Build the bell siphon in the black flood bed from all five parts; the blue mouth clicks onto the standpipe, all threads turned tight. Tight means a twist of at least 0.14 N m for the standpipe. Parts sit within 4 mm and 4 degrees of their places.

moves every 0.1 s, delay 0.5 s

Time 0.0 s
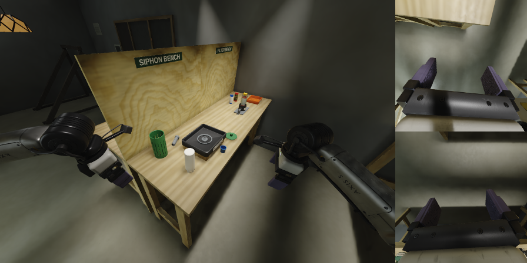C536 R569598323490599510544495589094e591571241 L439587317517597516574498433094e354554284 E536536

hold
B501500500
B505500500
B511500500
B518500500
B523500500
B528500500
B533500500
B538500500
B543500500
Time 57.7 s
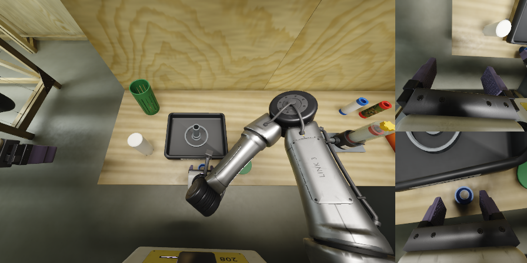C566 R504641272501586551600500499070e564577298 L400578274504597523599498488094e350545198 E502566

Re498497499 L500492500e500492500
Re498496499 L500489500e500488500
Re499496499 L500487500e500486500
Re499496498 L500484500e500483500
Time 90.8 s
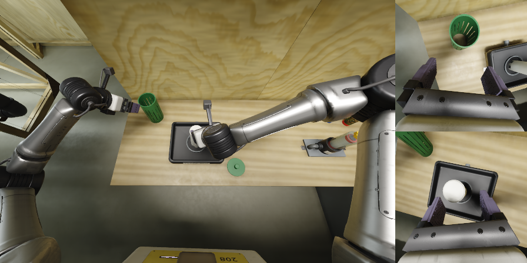C566 R508619306479582553593500536072e588545292 L427617338521587544592498461094e367601256 E502566

R551502498498504499500e550517459
R551504499498504499500e549523455 L499500500501500500500
R549506499499504499500e542523455
R537512498499504499500e527517468
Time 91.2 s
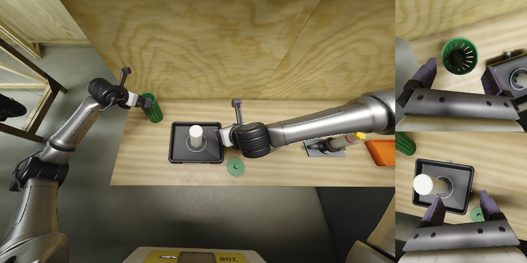C566 R530617305483584552595501531072e609543280 L434628352526583549589499454094e377609263 E502566

R523514499499503500500
R510510501499502500500
hold
hold
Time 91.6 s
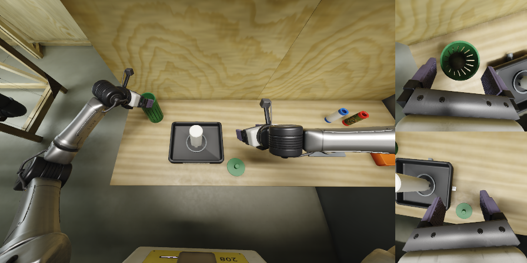C566 R552618305486585551597500525072e630549263 L434630353527582551588500453094e378610264 E502566

hold
L501512502
L502523505
L505524508
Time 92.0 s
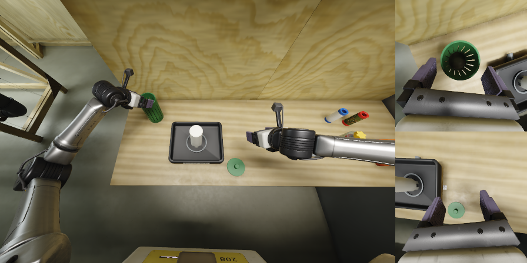C566 R561623304488586550598500522072e638555253 L434630353527582551588500453094e378610263 E502566

L506516512
L507510514
L507506513
L505503508
hold
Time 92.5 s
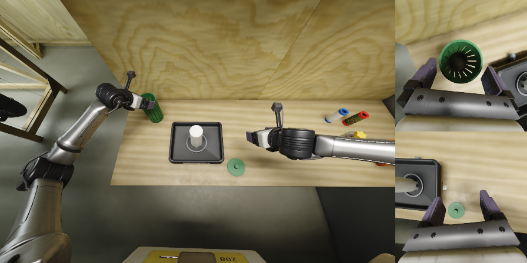C566 R561623304489586550598500522072e638555253 L435635354527582550588500453094e379612263 E502566

hold
L499500500500500500491
hold
hold
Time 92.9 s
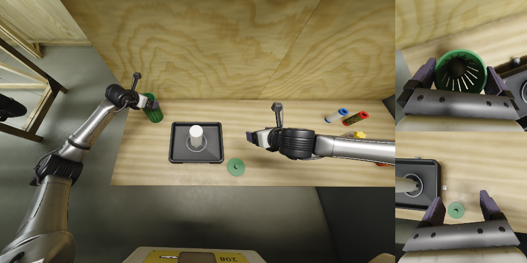C566 R561623304489586550598500522072e638555253 L437640360527582550588500453094e384614267 E502566

hold
hold
hold
L500498499500500500494
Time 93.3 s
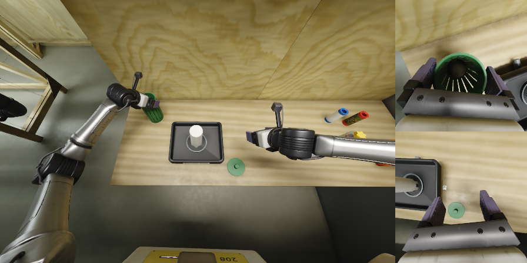C566 R561623304489586550598500522072e638555253 L438641360527582551588500453094e385614267 E502566

L500489499
L501477500
L506463497
L511453492500501500500
L516450488500503500500
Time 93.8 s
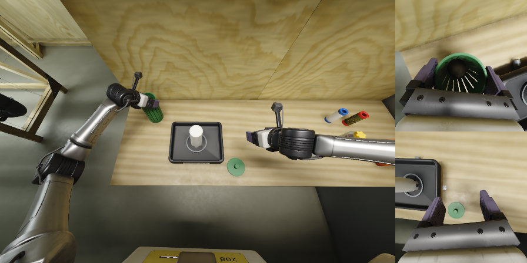C566 R561623304489586550598500522072e638555253 L438641360527582551588500453089e385614267 E502566

L518451487500506500500
L520452486500508500500
L521453485500508500500
L523454484500508500500
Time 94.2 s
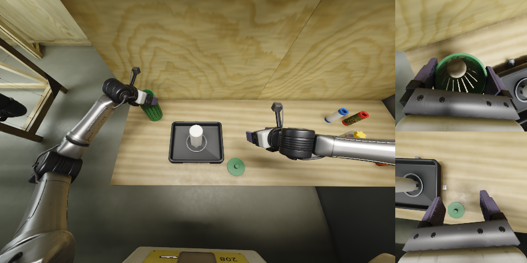C566 R561623304489586550598500522072e638555253 L439632360527582550588500453089e384611269 E502566

L525457482500508500500
L529461479500508500500
L533467476500508500500
L538477472500508500500
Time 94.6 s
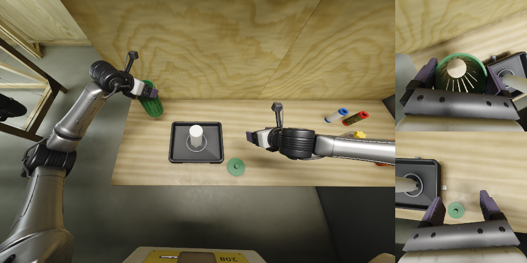C566 R561623304489586550598500522072e638555253 L446611354531582548584500446089e384604274 E502566

L540486470500508500500
L542493469500508499500
L543497468500508499500
L543498468500508500500
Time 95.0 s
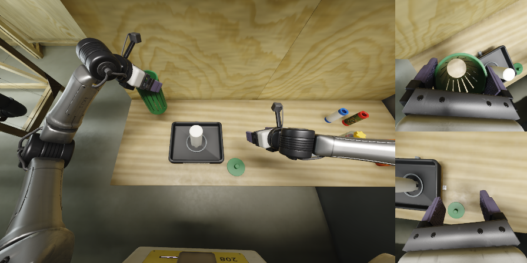C566 R561623304489586550598500522072e638555253 L457593346536582544578500437089e387597280 E502566

L542497468500508500500
L542496468500508500500
L541497470500508500500
L531502477500508500500
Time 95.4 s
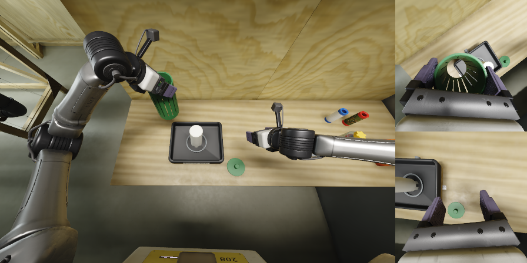C566 R561623304489586550598500522072e638555253 L474585333541582540570500428089e395595286 E502566

L519507485500507500500
L508505493500504500500
L502502498
hold
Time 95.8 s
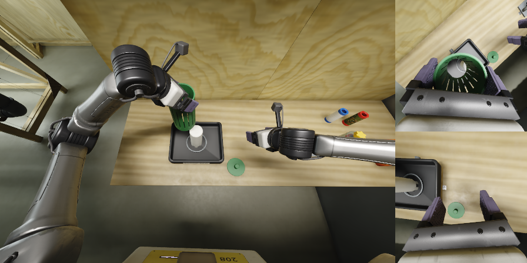C566 R561623304489586550598500522072e638555253 L492585319545582535561500421089e407595292 E502566

hold
L500513501
L500527501499500499500
L499535500
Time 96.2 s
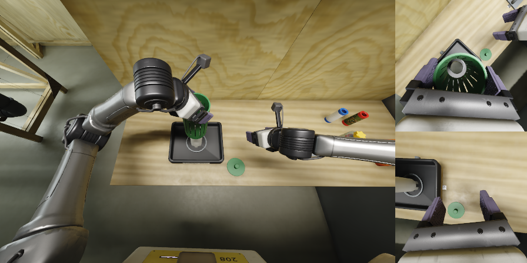C566 R561623304489586550598500522072e638555253 L502586312548582531553500415089e414596294 E502566

L499538499
L500539500
L500539500
L499540500
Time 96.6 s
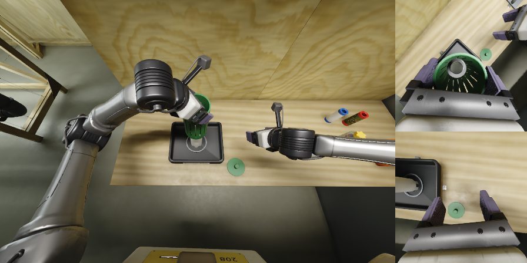C566 R561623304489586550598500522072e638555253 L502588312548582531553501415089e413597293 E502566

L499539500
L500535500
L500529500
L500520500
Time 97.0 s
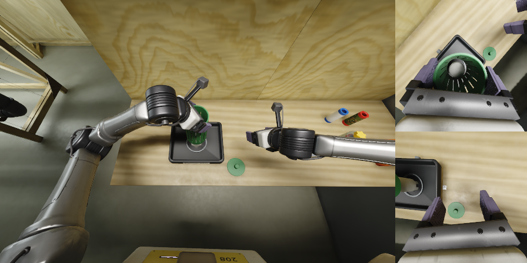C566 R561623304489586550598500522072e638555253 L502605312549582530553499415089e409607287 E502566

L499512500
L500505500
L500501500
hold
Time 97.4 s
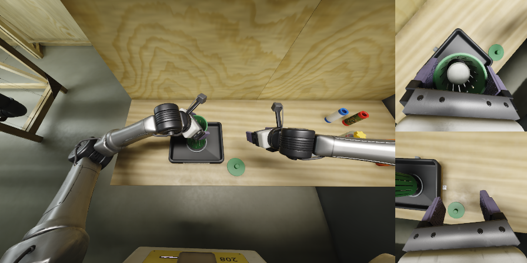C566 R561623304489586550598500522072e638555253 L502621312549582530553499415089e407616281 E502566

hold
R504507506500507500479 L500500500500500500510
R508516512500514500500
R508528512500517500500
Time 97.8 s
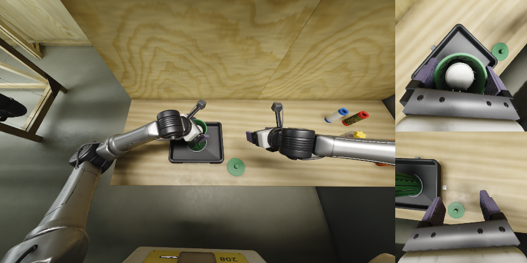C566 R561623304489586550598500522072e638555253 L502628312549582530553499415089e406619278 E502566

R504536505500517500500e488518520
R493535487500517500500
R483529470500517500500
R479525462500517500500
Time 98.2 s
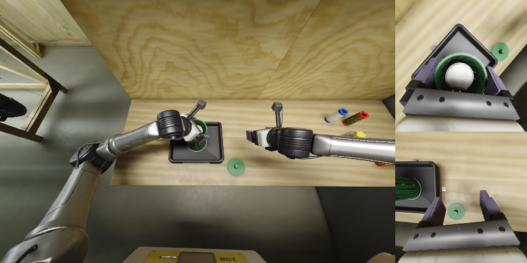C566 R562625306492586551599500515072e637556254 L502628312549582530553500415089e406619278 E502566

R479524461500518499500e473532528
R479524461500518499500e467534529
R478524462500517500500e465538525 L499499500
R480528464500517500500e465545518 L495496497
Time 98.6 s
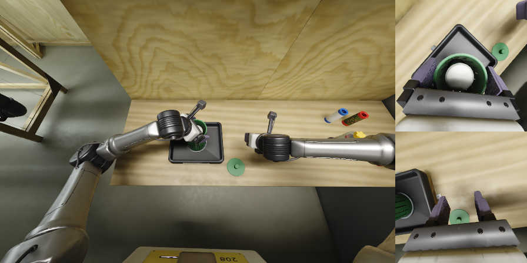C566 R562639304505586551599500489051e632563262 L502628312549582530553499415094e406619278 E502566

R485531469500517500500e469545510 L490492494
R495529484500517500500e483533502 L487490493
R504523500500516500500 L488489493
R506513505500510500500 L490486493
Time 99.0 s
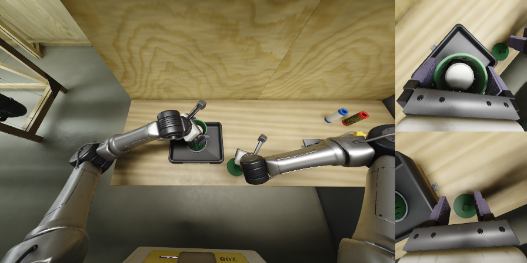C566 R552649288519586548593500464051e621577274 L502628312549582530553499415094e406619278 E502566

L488483493
L477480493
L466480493
L458485495
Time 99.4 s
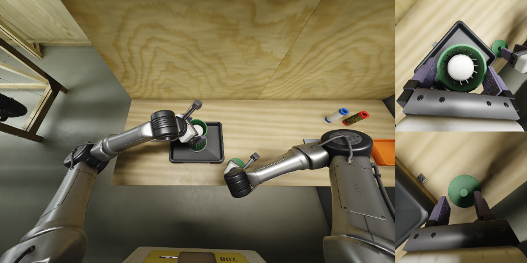C566 R548661278530586542581500442051e609595279 L498624309549582530553499415094e403617278 E502566

L455492498
L454497500
L454499501
L453499501
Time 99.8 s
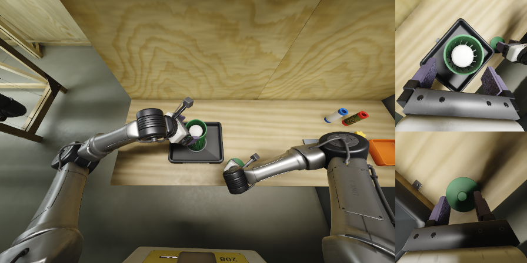C566 R549663279532586540578500437051e609597278 L490616306549582530553499415094e396614277 E502566

L455500501
L463500501
L474500501
L487500501
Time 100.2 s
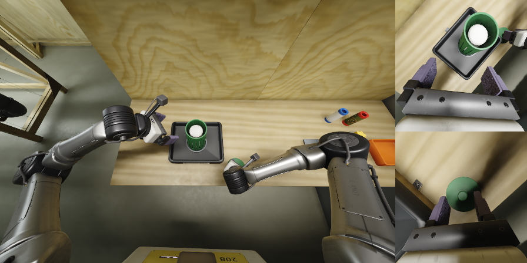C566 R549663279532586540578500437051e609597278 L470613306549582530553499415094e379607267 E502566

L496500501
hold
hold
R504508503500501500495
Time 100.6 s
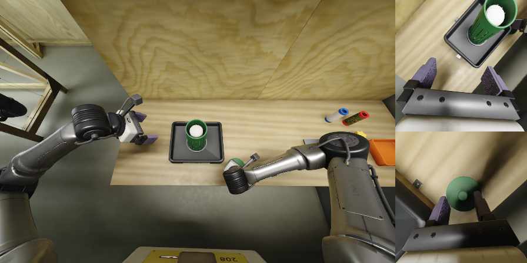C566 R549663279532586540578500437051e609597278 L453613306549582530553499415094e365600253 E502566

R508516507500501500488
R509518508
R507515507
R503509504
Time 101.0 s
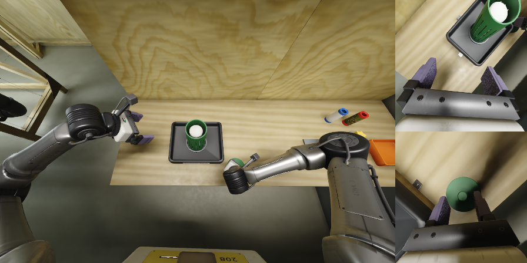C566 R549663279532586540578500437051e609597278 L451613306549582530553499415094e362598250 E502566

R501503501
hold
R500500499500500500480
hold
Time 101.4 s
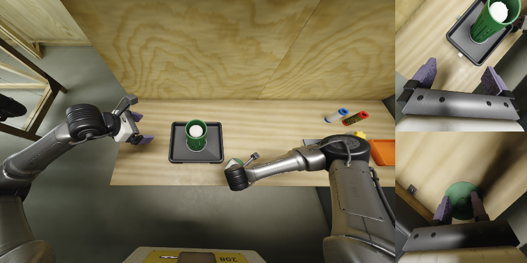C566 R552669281533586540577500437039e611598276 L451613306549582530553499415094e362598250 E502566

hold
hold
hold
hold
hold
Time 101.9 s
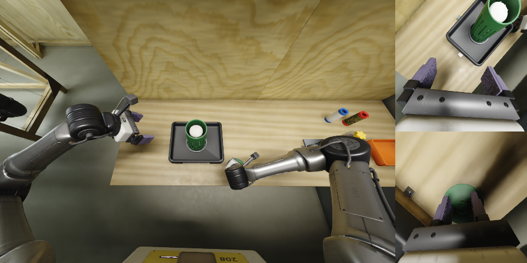C566 R552671282533586540577500437039e611599275 L451613306549582530553499415094e362598250 E502566

hold
R500498501500500500495
R500489501e501492503
R500477501e503485504
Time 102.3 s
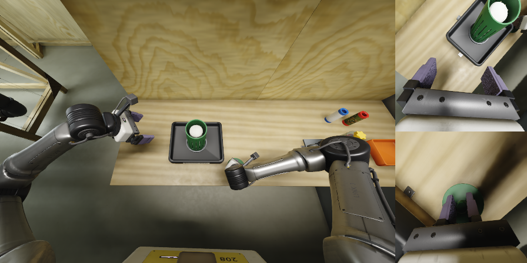C566 R552671282533586540577500437023e611599275 L451613306549582530553499415094e362598250 E502566

R498464507e504478506
R496455515500499500500e503471508
R494452521500495500500
R493452523500491500500
R492453524500489500500
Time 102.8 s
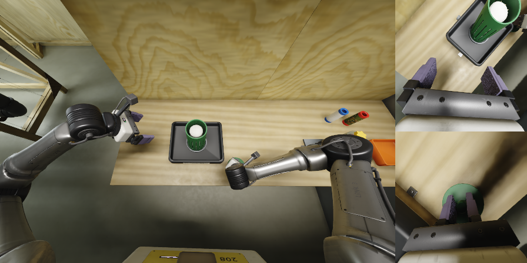C566 R552668282533586540577500437023e611597276 L451613306549582530553499415094e362598250 E502566

R491453525500488500500e503463503
R490454525500488500500e501461503
R490455526500488500500
R487456527500489500500 L500500500
